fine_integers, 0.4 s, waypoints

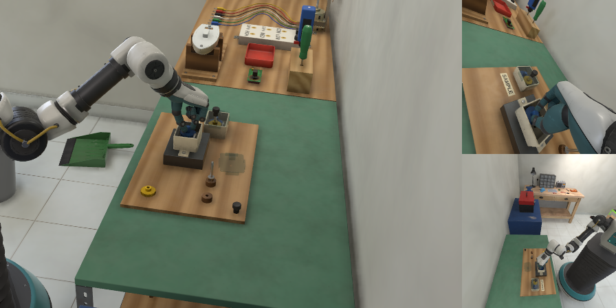R 604 -270 81, 5 0 -100, 100 4 5, 0, tips 15 35 124, 16 58 126, 6 44 65, -10 42 58, -21 40 53. Base. Camera 52 -1354 791, 45 71 -54, 87 -48 9
60367,-27027,8122,21498,22372,597,45,1492,3539,12435,1582,5753,12565,637,4415,6533,-960,4229,5840,-2145,4046,5269,0,0,0

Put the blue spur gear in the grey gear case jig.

60327,-26993,7690,21496,22374,597,544,1472,3162,12423,1485,6100,12612,629,4406,6509,-966,4247,5839,-2079,3966,5293,15,-23,0
